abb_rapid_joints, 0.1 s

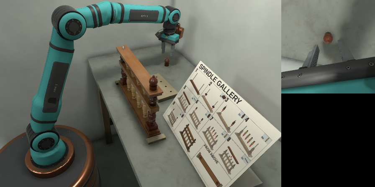R joints -22 20 82 0 78 -19, 799 292 90, 0 -1 -100, -65 76 0, 49. Camera 413 -864 718, 15 78 -61, 98 -19 0
MoveAbsJ [-21.7,19.9,81.7,-0.2,78.4,-19.0], vmax, fine, tool0;
g_MoveTo 49.4;

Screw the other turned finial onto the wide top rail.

MoveAbsJ [-21.7,19.9,82.2,-0.2,77.9,-19.0], vmax, fine, tool0;
